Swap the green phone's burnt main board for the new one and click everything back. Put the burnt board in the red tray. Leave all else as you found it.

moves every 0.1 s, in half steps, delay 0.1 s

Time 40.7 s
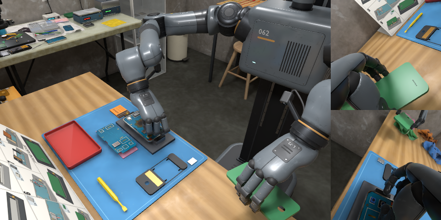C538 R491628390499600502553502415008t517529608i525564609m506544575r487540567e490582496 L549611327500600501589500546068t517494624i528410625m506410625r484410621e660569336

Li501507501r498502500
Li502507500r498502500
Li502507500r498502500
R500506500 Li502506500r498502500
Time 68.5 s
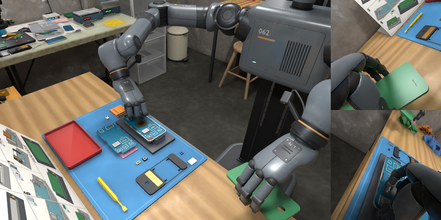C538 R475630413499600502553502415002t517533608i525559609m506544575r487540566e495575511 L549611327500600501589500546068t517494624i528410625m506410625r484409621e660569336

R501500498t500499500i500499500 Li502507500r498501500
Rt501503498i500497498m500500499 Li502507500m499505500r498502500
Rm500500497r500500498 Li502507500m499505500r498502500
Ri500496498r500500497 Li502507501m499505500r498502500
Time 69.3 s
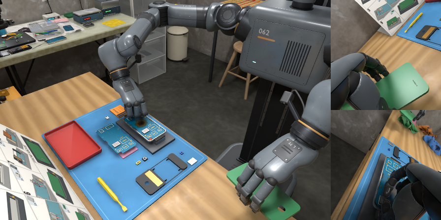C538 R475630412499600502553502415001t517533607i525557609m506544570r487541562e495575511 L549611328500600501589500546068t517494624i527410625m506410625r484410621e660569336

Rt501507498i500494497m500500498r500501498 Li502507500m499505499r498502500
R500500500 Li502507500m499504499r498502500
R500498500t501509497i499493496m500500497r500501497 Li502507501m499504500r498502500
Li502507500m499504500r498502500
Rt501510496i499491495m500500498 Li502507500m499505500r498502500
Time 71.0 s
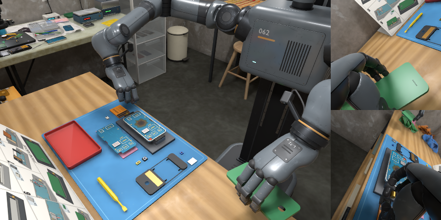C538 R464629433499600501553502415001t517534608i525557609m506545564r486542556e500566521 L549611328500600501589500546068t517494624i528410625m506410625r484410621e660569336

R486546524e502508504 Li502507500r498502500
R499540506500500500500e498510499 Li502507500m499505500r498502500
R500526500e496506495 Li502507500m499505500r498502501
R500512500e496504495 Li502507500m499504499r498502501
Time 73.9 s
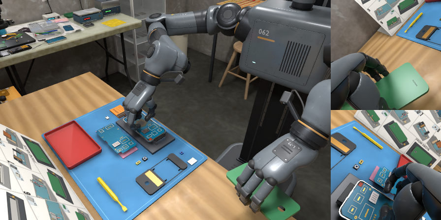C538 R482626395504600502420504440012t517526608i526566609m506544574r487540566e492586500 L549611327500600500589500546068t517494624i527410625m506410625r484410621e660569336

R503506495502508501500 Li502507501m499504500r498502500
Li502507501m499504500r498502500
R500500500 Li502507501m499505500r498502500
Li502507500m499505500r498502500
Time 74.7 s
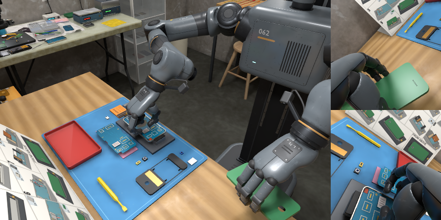C538 R483629392503600502415504447012t517526608i526566609m506544574r487540566e492590495 L549611327500600501589500546068t517494624i527410625m506410625r484410621e660569336

R500512500 Li502507500m499505499r498502500
Li502507500m499504500r498502501
Li502506500m499504500r498502501
Li502506500m499504500r498502500
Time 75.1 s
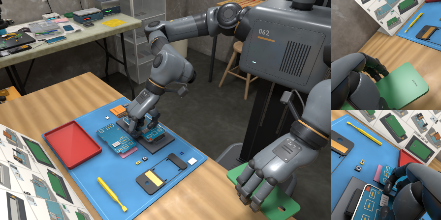C538 R483630392503600502415504447012t517526608i526566609m506544574r487540566e492590495 L549611328500600500589500546068t517494624i527410625m506410624r484410621e660569336

Rt500501500 Li502507501m499505500r498501500
Rt501505500i500495500 Li501507501m499505500r498501500
Li501507501m499505500r498502500
Rt500504500 Li502507501m499505500r498501500
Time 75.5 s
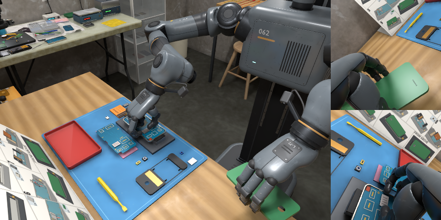C538 R483630392503600502415504447010t517528608i526565609m506544574r487540566e492590495 L549611328500600501589500546068t517494624i528410625m506410625r484409621e660569336

Rt500498500i499495500 Li502507500r498501500
R500502500t501501499i500497499 Li502507500m499505500r498502500
Rt501502498i500497498m500500499r500500499 Li502507500m499505500r498502500
Rt501505498i500497498m500500498r500500498 Li502507500m499505499r498502500
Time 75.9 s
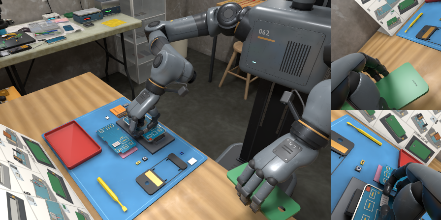C538 R483630392503600502415504447008t517528608i525561609m506544574r487540566e492590495 L549611327500600501589500546068t517494624i527410625m506410625r484410621e660569336

Rt501504499m500500497 Li502507500m499504499r498502500
Ri500496499r500501498 Li502507500m499504499r498502500
Ri500495498 Li502507500m499504500r498502500
Rm500500499r500500498 Li502507500m499505500r498502500
Li502507500m499505500r498502500
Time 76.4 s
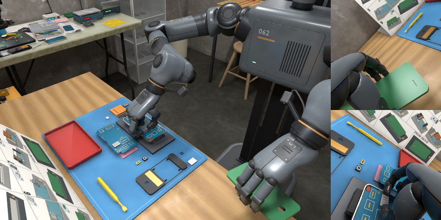C538 R483630392503600502415504447007t517529607i525561609m506544571r487541563e492590495 L549611327500600501589500546068t517494624i527410624m506410624r484410621e660569336

R500498500 Li501507501m499505500r498502500
Li501507501m499504500r498502500
R500496500 Li501507501m499504500r498502500
Rt501505498i500494497m500500499 Li501507501m499505500r498502500
Rt501506498r500501499 Li502507500m499505500r498502500
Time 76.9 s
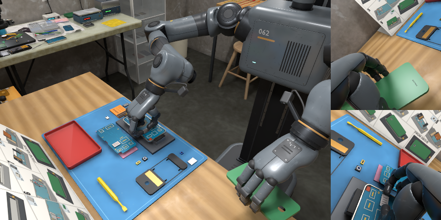C538 R483630392504600502415504447007t517529608i525561609m506544571r487540562e492590495 L549611327500600501589500546068t517494624i527410625m506410624r484410621e660569336

R502496501t501507498i500493497m500500499 Li502507500m499505500r498502500
Rt501507497m500500499 Li502507500m499504500r498502500
Rt501508497i499491496m500500498r500500499 Li502507501m499504500r498502500
R500496500t501509496i499490495 Li502507501m499505500r498502500
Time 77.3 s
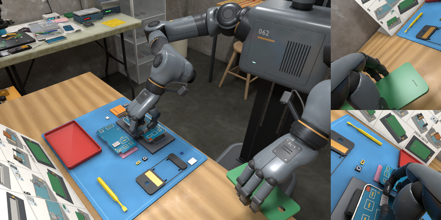C538 R483630392504600502415504447007t517529608i525561609m506544569r487541561e492590495 L549611327500600501589500546068t517494624i527410625m506410625r484410621e660569336

Li502507500m499505499r498502500
R502496501 Li502507500m499505500r498502500
Rt501511495i499489494m500500499r500500499 Li502507500m499504500r498502500
R500500500 Li502507501m499504500r498502500
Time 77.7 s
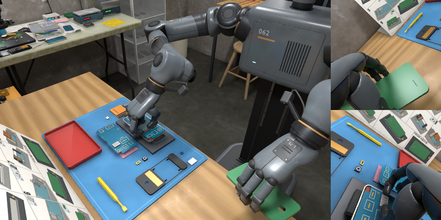C538 R483629392503600502415504447007t517529608i525561609m506544568r487541561e492590495 L549611327500600500589500546068t517494624i527410625m506410625r484410621e660569336

R500498500t502512495i499488493m500500498r500501498 Li502507500m499505499r498502500
Li502507500m499505499r498502500
Rt502513494i499487492 Li502507500m499504500r498502500
Li502506500m499504500r498502500
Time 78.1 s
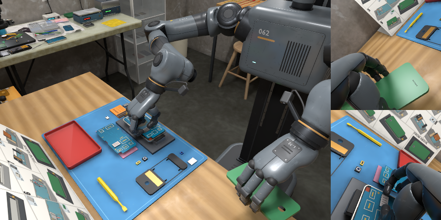C538 R483629392503600502415504447007t517529608i525561609m506544566r487542559e492590495 L549611327500600501589500546068t517494624i527410625m506410624r484410621e660569336

R500496500t502515493i499486492m500501499r500500499 Li502507500m499504500r498502500
R500494500 Li502507501m499505500r498502501
R500490500t503516493i499485491m500501498 Li502507501m499505500r498502501
R500486500 Li502507501m499505500r498502500
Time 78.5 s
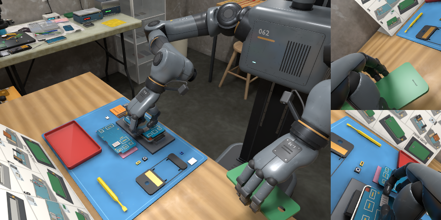C538 R483628392503600502415504447007t517529608i525561609m506545565r487542558e492590495 L549611327500600501589500546068t517494624i528410625m506410625r484410621e660569336

R489478498 Li502507500r498501500
R474472496t503516492r500501499 Li502507500m499504500r498501500
R449476488 Li502507500m499504499r498502500
R423486481 Li502507500m499505499r498501500
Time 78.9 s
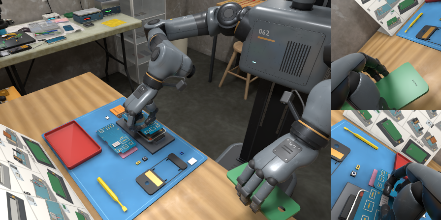C538 R481624392503600502415504447007t517529609i525561609m506545564r487542557e491588495 L549611327500600501589500546068t517494624i527410625m506410625r484410621e660569336

R408496478e495490478 Li502507501m499505500r498501500
R404498477 Li502507500m499504500r498502500
R404500477 Li502507500m499504500r498502500
R404500477 Li502507501m499505500r498502500
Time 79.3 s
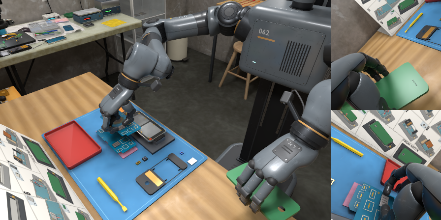C538 R460623387504600503415505447007t517529609i525561609m506545564r486543557e490586488 L549611327500600500589500546068t517494624i527410625m506410625r484410621e660569336

R404500477 Li502507501m499505500r498502500
R404500477 Li502507501m499505500r498502500
R412508480 Li502507500m499505500r498502500
R424518482 Li502507500m499505500r498502500
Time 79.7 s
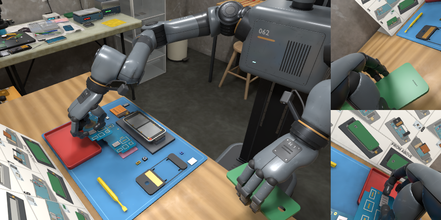C538 R439623382504600503415505447007t517529609i525561609m506545564r486543557e490586477 L549611327500600500589500546068t517494624i527410625m506410625r484410621e660569336

R451526489 Li502507500m499504500r498502500
R478528494 Li502507500m499504499r498502500
R494522499 Li502507500m499504499r498502500
Li502507500m499504499r498502500
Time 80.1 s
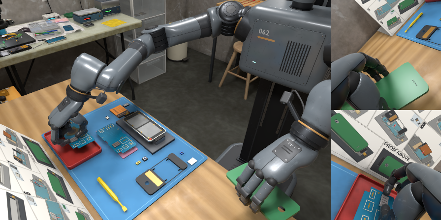C538 R430628379504600503415505447007t517529609i525561609m506545564r486543557e491587472 L549611327500600500589500546068t517494624i527410625m506410624r484410621e660569336

Li502507500m499504500r498502500
Li502507500m499504500r498502500
Li502507500m499505500r498502500
R498508499 Li502507501m499505500r498502500
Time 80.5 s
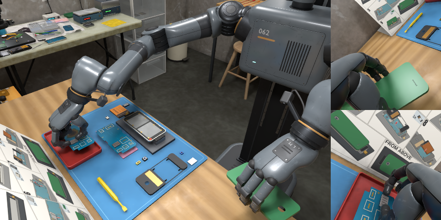C538 R430629379503600502415504447007t517529609i525561609m506545564r486543557e491588473 L549611327500600501589500546068t517494624i528410624m506410624r484410621e660569336

R496522500 Li502507501m499505500r498502500
R495532501 Li501507501m499504500r498502500
R497532501 Li502507500m499504500r498502500
R500524500e500504500 Li502507500m499505500r498502500
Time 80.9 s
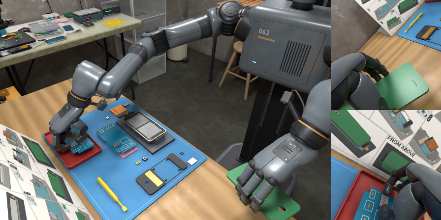C538 R430633379503600502415504447007t517529609i525561609m506545564r486543557e491589472 L549611327500600501589500546068t517494624i527410625m506410624r484410621e660569336

R502516501 Li502507500m499505500r498502500
R500508500 Li502507501m499505500r498502500
Li502507501m499504500r498502500
Li502507501m499504500r498502500
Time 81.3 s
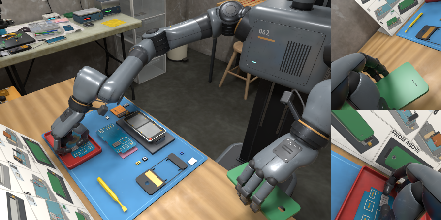C538 R430636379503600502415504447007t517529608i525561609m506545564r486543557e491590472 L549611328500600500589500546068t517494624i527410625m506410625r484410621e660569336

Li502507500m499505500r498502500
Rt502515493 Li502507500m499505500r498502500
Rt501508497i499493496 Li502507500m499505500r498502500
R499504502t500499500i500499500 Li502507500m499504499r498502500
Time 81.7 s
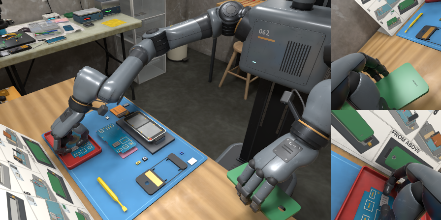C538 R430636379503600502415504447007t517529608i525561609m506545564r486543557e491590472 L549611328500600500589500546068t517494624i527410625m506410625r484410621e660569336

R499502502i500501500 Li502507500m499504499r498502500
R500500500t500498500i500502500 Li502507500m499504499r498502501
R502488501t500497500i500503500 Li502507500m499504500r498502501
R502474501t500497500i500504500 Li502507500m499504500r498502500
R509456501t500499500i500504500m500499505r500498504 Li502507500m499505500r498501500
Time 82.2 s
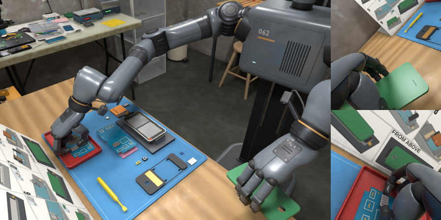C538 R430635379503600502415504447010t517527608i525563609m506545564r486543557e491590472 L549611327500600501589500546068t517494624i527410625m506410624r484410621e660569336

R522444502i500502500m500498507r500499505 Li502507501m499505500r498501500
R546450502m500499507r500499505 Li502507501m499505500r498502500
R573472502t500501500m500500506r500499505 Li502507501m499505500r498501500
R593492505r500499504 Li502507501m499505500r498501500
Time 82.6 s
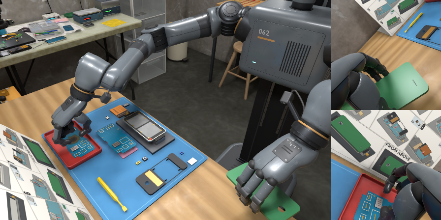C538 R437625380503600502415503447012t517526608i526566609m506544571r487541562e490587477 L549611327500600501589500546068t517494624i528410625m506410625r484410621e660569336

R597498505m500500503r500499503e500502535 Li502507500m499504500r498502500
R588508504r500500502 Li502507500m499505500r498502500
R576522502 Li502507500m499505500r498502500
R551528500r500500501 Li502507500m499505499r498502500
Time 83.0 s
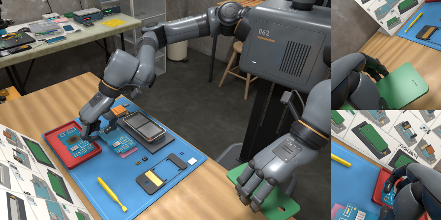C538 R456625381503600502415503447011t517527608i526566609m506544575r487540566e490589483 L549611328500600501589500546068t517494624i527410625m506410625r484410621e660569336

R523530500 Li502507500m499504499r498502500
R506522501 Li502507501m499504500r498502500
Li502507500m499504500r498502500
Li502507500m499505500r498502500
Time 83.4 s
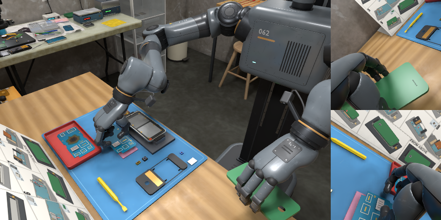C538 R461630381503600502415504447011t517527608i526566609m506544575r487540567e491591484 L549611327500600501589500546068t517494624i528410625m506410624r484410621e660569336

R500500500 Li502507501m499505500r498502500
Li502507501m499505500r498502500
R500504500 Li502507501m499504500r498502500
R501512503 Li502507500m499504500r498502500
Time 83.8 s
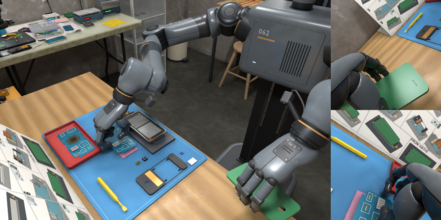C538 R461631381503600502415504447011t517527608i526566609m506544575r487540567e491591484 L549611327500600501589500546068t517494624i527410625m506410625r484410621e660569336

R501516503 Li502507500m499505500r498502500
R502516501 Li502507500m499505500r498502500
R502510501 Li502507500m499505499r498502500
Li502507500m499504499r498502500
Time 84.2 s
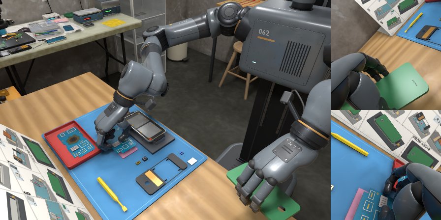C538 R462634381503600502415504447011t517527608i526566609m506544575r487540567e491592484 L549611327500600501589500546068t517494624i527410625m506410625r484410621e660569336

Li502507501m499504500r498502500
Li502507500m499504500r498502500
Ri500499500 Li502507500m499505500r498502500
Rt500505500i499495500 Li502507501m499505500r498502500
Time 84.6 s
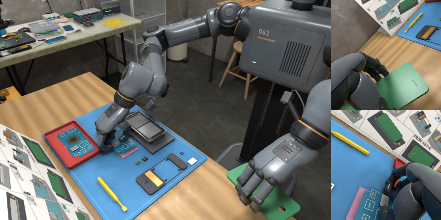C538 R462634381503600502415504447011t517527608i526566609m506544575r487540567e491592485 L549611327500600501589500546068t517494624i527410625m506410625r484410621e660569336

Li502507501m499505500r498502500
Ri499494500 Li502507501m499504500r498502500
Rt501498499i500499499 Li502507500m499504500r498502500
R500502500t501504497i499494496m500500499r500500498 Li502507500m499505500r498502500
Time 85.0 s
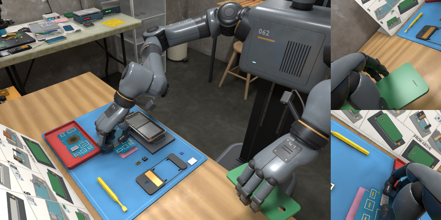C538 R462634381503600502415504447006t517530608i525562610m506544575r487540567e491592485 L549611327500600501589500546068t517494624i527410625m506410625r484410621e660569336

Rt502511494i499489493m500500497r500500497 Li502507500m499505500r498502500
Rt502515493i499487492r500500497 Li502507500m499505499r498502500
Ri499487493m500500497r500500497 Li502507500m499504499r498502501
Rt503516493i499486492m500500497r500500497 Li502507500m499504499r498502501
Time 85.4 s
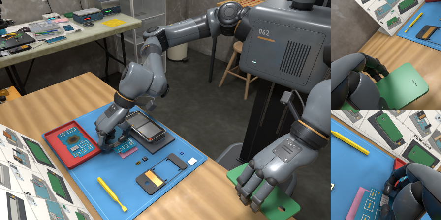C538 R462634381503600502415504447007t517529607i525561609m506544572r487540564e491592484 L549611327500600501589500546068t517494624i527410625m506410624r484410621e660569336

Rm500500497r500500497 Li502507500m499504500r498502500
Rm500500497r500500497 Li502507500m499504500r498501500
Li502507500m499504500r498501500
Rm500500497r500501497 Li502507501m499505500r498501500
